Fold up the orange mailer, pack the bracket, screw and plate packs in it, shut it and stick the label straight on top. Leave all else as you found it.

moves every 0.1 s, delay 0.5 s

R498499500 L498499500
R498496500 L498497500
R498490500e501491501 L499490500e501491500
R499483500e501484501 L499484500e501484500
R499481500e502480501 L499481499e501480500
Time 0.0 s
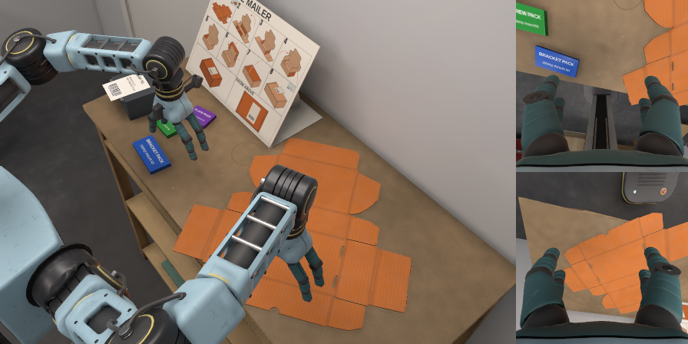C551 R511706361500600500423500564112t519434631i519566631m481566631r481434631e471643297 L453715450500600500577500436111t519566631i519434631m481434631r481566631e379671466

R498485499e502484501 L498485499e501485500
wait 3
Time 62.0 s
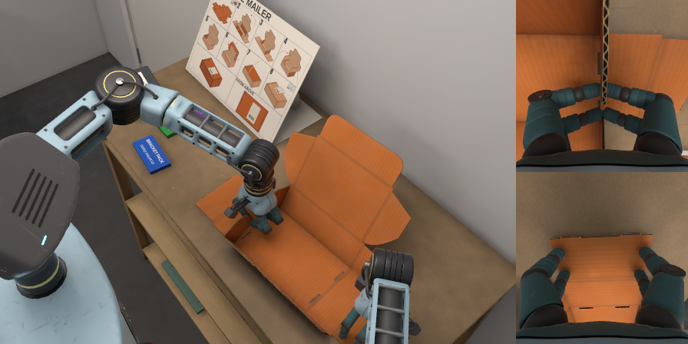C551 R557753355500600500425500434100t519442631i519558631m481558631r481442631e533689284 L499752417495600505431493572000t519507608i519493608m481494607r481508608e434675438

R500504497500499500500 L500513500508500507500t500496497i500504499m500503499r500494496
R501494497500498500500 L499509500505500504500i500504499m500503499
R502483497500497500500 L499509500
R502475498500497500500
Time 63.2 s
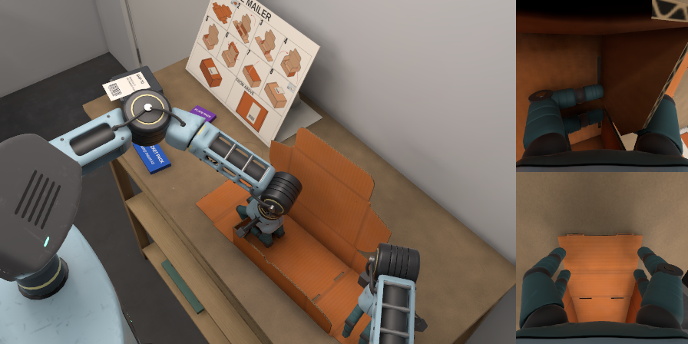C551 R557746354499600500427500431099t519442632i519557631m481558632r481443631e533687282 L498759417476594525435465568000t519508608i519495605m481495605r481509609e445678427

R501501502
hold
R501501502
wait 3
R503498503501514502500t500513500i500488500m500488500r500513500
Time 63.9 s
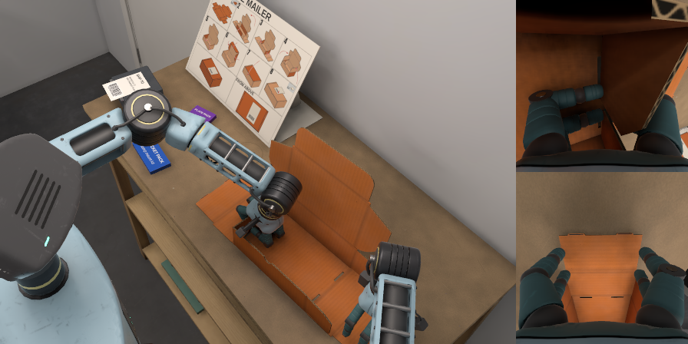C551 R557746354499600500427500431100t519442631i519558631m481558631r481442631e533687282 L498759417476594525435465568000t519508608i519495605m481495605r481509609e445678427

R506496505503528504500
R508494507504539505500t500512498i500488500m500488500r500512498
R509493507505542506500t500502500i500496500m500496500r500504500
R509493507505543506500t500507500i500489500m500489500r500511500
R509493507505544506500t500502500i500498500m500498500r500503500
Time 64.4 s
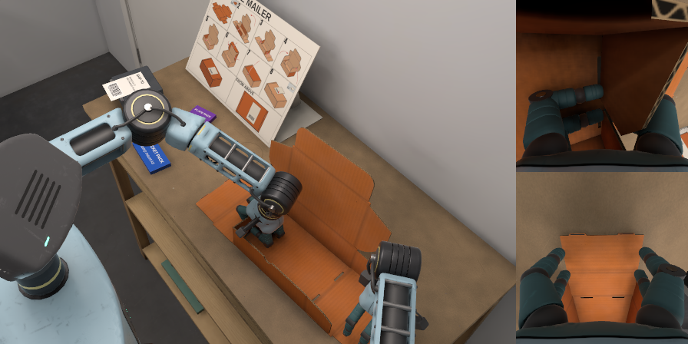C551 R558746355499600500427500432099t519443631i519558631m481558631r481443631e533687283 L498759417476594525435465568000t519508608i519495605m481495605r481509609e445678427

R509493507505544506500t500506499i500493500m500494500r500508499
R509493507505544507500t500498499i500501498m500502498r500497499
R509493507505544507500
R509493507505544506500
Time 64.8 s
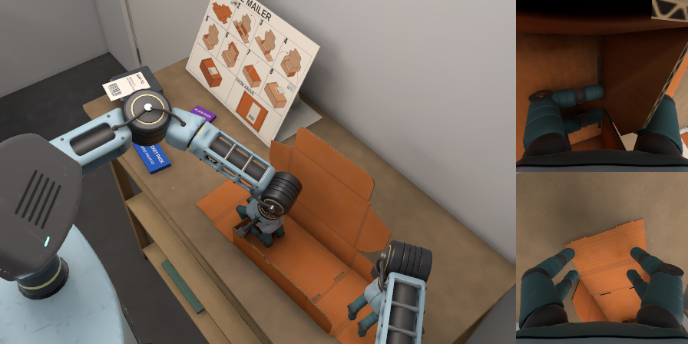C551 R560744357495600506405497468074t519455630i519546631m481546631r481456630e533687283 L498759417476594525435465568000t519508608i519495605m481495605r481509609e445678427

R508493507505544506500
R508493508505543506500i500501500e500495496
R511493511505541505500e500497500
R517495516505537504500e501498508
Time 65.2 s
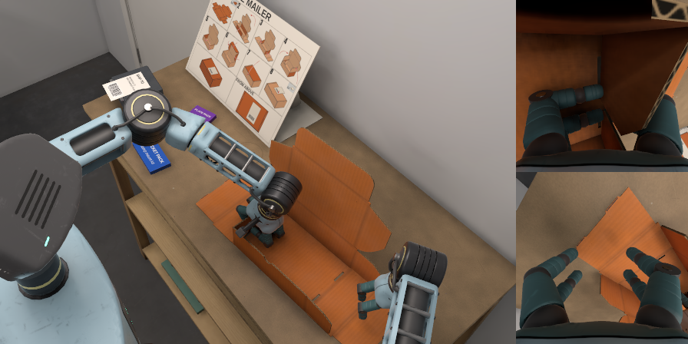C551 R563742359492598516404489524067t519458630i519541630m481542630r481459630e533688283 L498759417476594525435465568000t519508608i519495605m481495605r481509609e445678427

R528499527506528500500
R536504536506518496500
R528515534504510495500
R511526525502503496500
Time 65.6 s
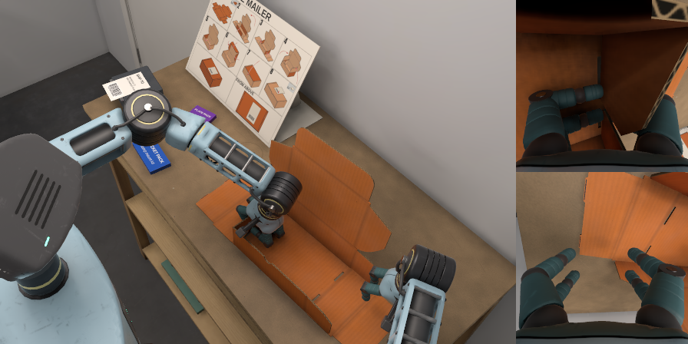C551 R566739362495597524424481562069t519457629i519543629m481543629r481457630e533687281 L498759417476594525435465568000t519508608i519495605m481495605r481509609e445678427

R493528510500496499500
R480524499498490502500
R471514490495484506500
R465508487492482508500
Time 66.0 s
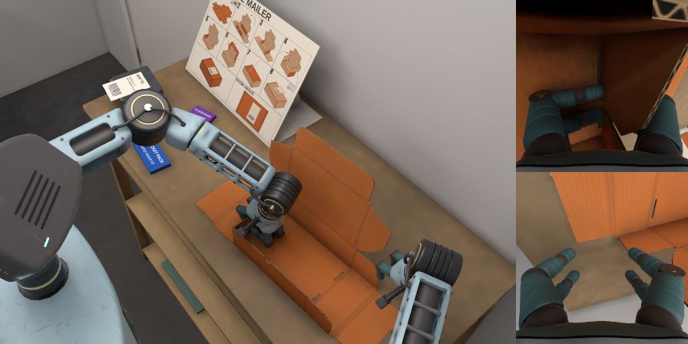C551 R575739371503595530446476581069t519457629i519543629m481543629r481457630e534688291 L498759417476594525435465568000t519508608i519495605m481495605r481509609e445678427

R460504487490485507500
R457503490491490504500
R456503498492495500500
R456504506492498497500
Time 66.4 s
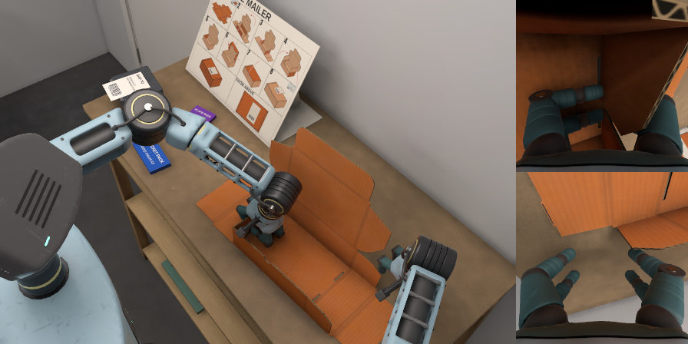C551 R572748373500596529441477577069t519457629i519543629m481543629r481457630e533691292 L498759417476594525435465568000t519508608i519495605m481495605r481509609e445678427

R460504518493499496500
R466503528494500496500
R473502536
R480501539
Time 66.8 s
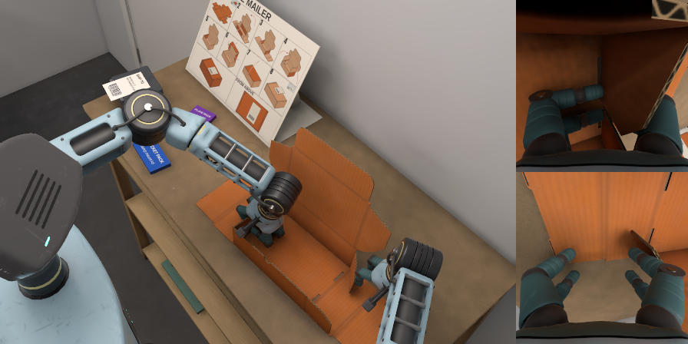C551 R560749370492598520432480571069t519457629i519543630m481543629r481457630e533691289 L498759417476594525435465568000t519508608i519495605m481495605r481509609e445678427

R487501529
R493497515
R496481495499500500500
R496462481498500501500m500502500
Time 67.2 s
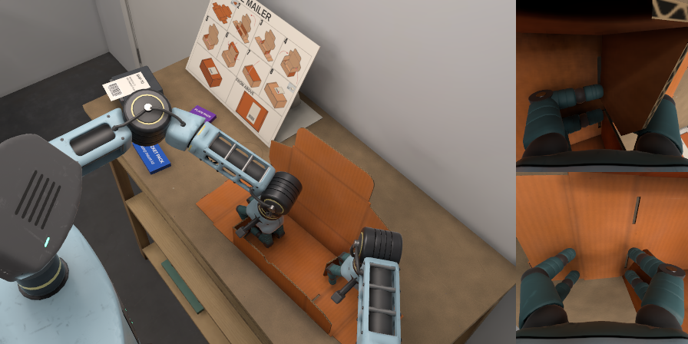C551 R547750375496599512431489572069t519457629i519543630m481543629r481457630e533691296 L498759417476594525435465568000t519508608i519495605m481495605r481509609e445678427

R495448474498500503500e505476478
R494445470497500504500
R492459460500500504500
R491477453503499503500
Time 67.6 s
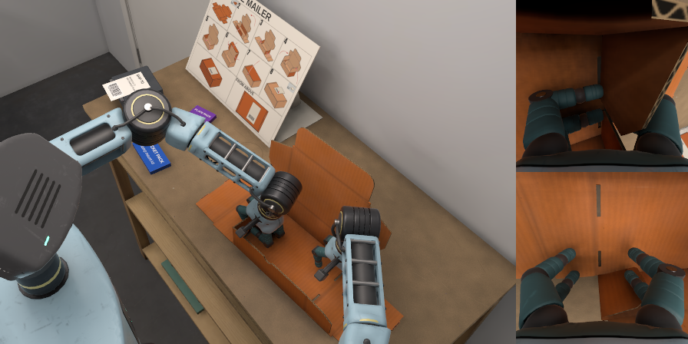C551 R543750383497599511431490572069t519457629i519543630m481542629r481457630e532690302 L498759417476594525435465568000t519508608i519495605m481495605r481509609e445678427

R493491461m500499500
R496497477502500502500
hold
hold
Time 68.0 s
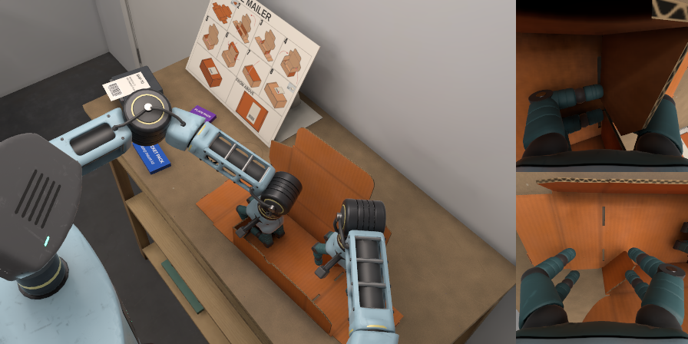C551 R541734375495599509431490572069t519457629i519543630m481543629r481457630e534683293 L498759417476594525435465568000t519508608i519495605m481495605r481509609e445678427

hold
hold
R496500480503500500500
R492500459506499501500
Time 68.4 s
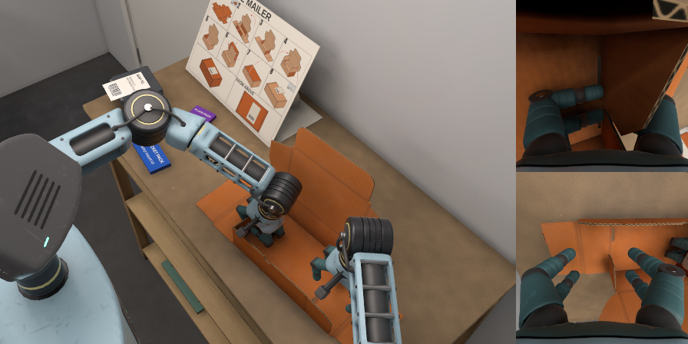C551 R539730363492599513431485571069t519457629i519543630m481543629r481457630e533683281 L498759417476594525435465568000t519508608i519495605m481495605r481509609e445678427

R490500443508499501500
R488503440508499502500
R487516448508500502500
R486532460506500503500
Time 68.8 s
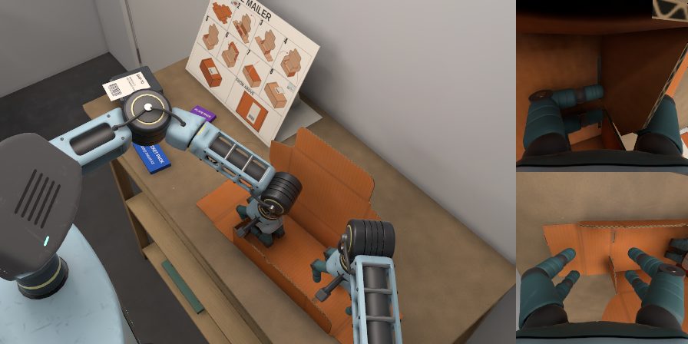C551 R539730360492599514432484571069t519457629i519543630m481543629r481457630e533683279 L498759417476594525435465568000t519508608i519495605m481495605r481509608e445678427

R491547474503500501500
R497553487500500499500
R509540504
R519522519498500499500
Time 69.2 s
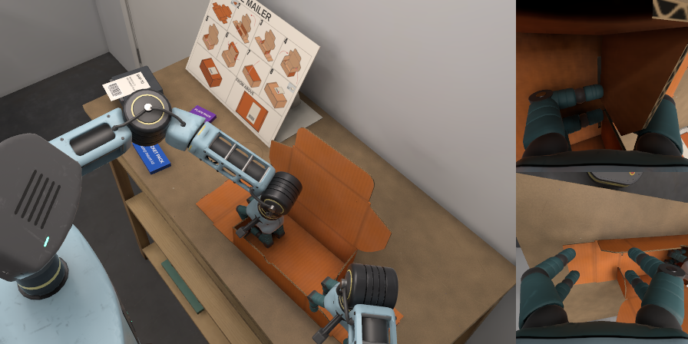C551 R535733342490597524431476569069t519457629i519543630m481543629r481457630e525683257 L498759417476594525435465568000t519508608i519495605m481495605r481509609e445678427

R524508531498500499500
R523503537498500498500
R519502541498500497500e520505542
R514502544497501496500
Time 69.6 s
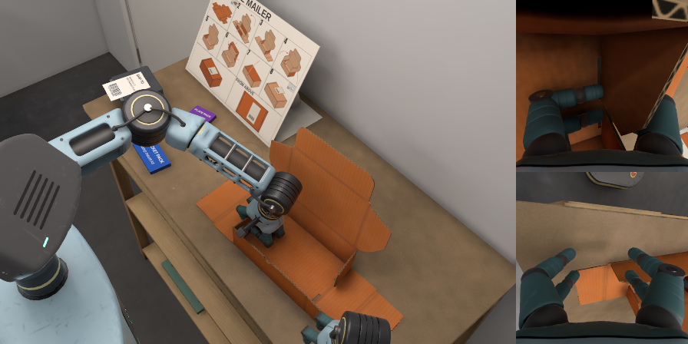C551 R535747337490596525431475568069t519457629i519543630m481543629r481457630e521685250 L498759417476594525435465568000t519508608i519495605m481495605r481509609e445678427

R505502545496501495500m500501500
R496502545494501494500
R484503541494501494500
R474503536494501496500
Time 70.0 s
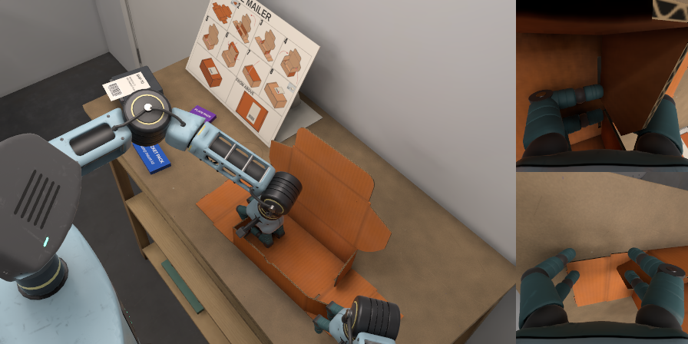C551 R543749350492597523431478569069t519457629i519543630m481542629r481457630e528689262 L498759417476594525435465568000t519508608i519495605m481496605r481509609e445678427

R466502529496501497500
R463501522
R472500514
R486497507499500500500
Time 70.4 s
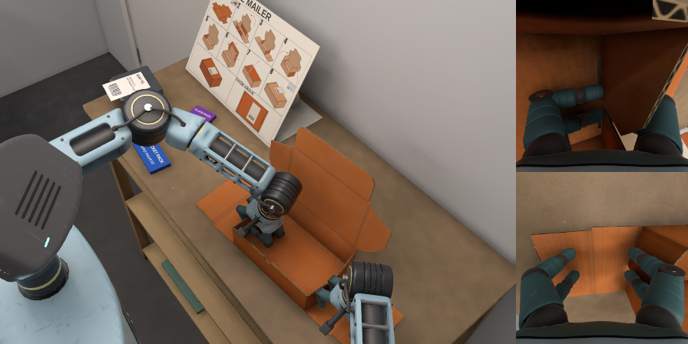C551 R542750362497598517430486570069t519457629i519542630m481543629r481457630e532690278 L498759417476594525435465568000t519508608i519495605m481496605r481509609e445678427

R506482505498500502500
R521463505496500504500i500501499
R529448506495500506500
R530444505496500505500t500503495i500497492m500496492r500504492
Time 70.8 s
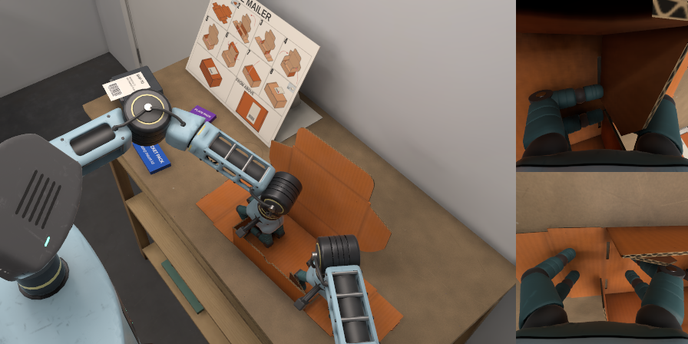C551 R531751370500599514431490571069t519457629i519542630m481543629r481457630e533691287 L498759417476594525435465568000t519508608i519495605m481495605r481509609e445678427

R527461497499500505500t500514484i500485483m500485483r500514483
R525482486502500504500t500514484r500514484
R524499478504500504500t500511487i500489488m500489488r500511488
R524507475504500505500t500499500i500498499m500498499r500501499
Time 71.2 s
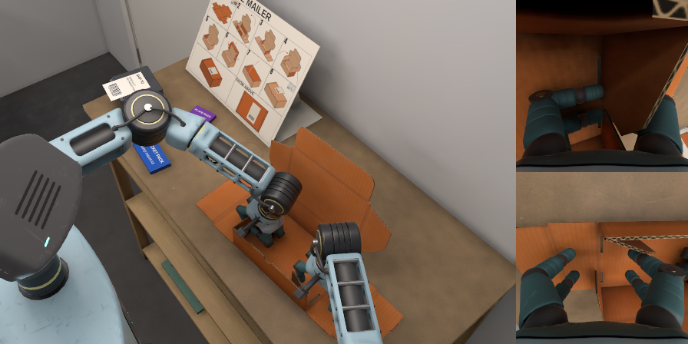C551 R536741372496599510431490572069t519457629i519543629m481543629r481457630e534687290 L498759417476594525435465568000t519508608i519495605m481496605r481509609e445678427

R524509474504500505500t500502497i500498497m500498497r500502497
R524510475504500505500t500502499i500498499m500498499r500502499
R523512476505500504500t500505497i500494497m500494497r500506497
R521516477505500504500t500500499i500499500m500499500r500500499
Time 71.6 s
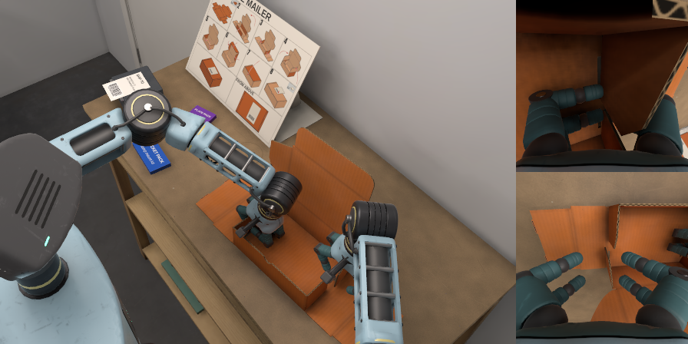C551 R545732368490599511432485572039t519473612i519528613m481528613r481472613e534684289 L498759417476594525435465568000t519508608i519495605m481495605r481509609e445678427

R519520480505500504500t500502499i500497499m500497499r500503499
R517524482505500504500t500500499i500500499m500501499r500499499
R515527484505500505500t500499500i500502499m500502499r500499499
R514527485505500505500
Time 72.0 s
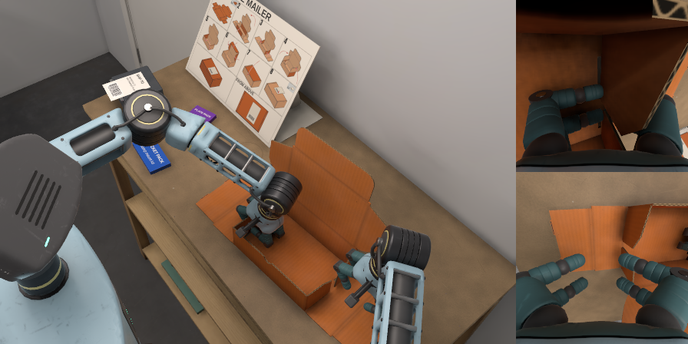C551 R552735361485598516433478571035t519474612i519526612m481526612r481474612e533686281 L498759417476594525435465568000t519508608i519495605m481496605r481509609e445678427

R510520489i500502500
Re499500497
hold
hold
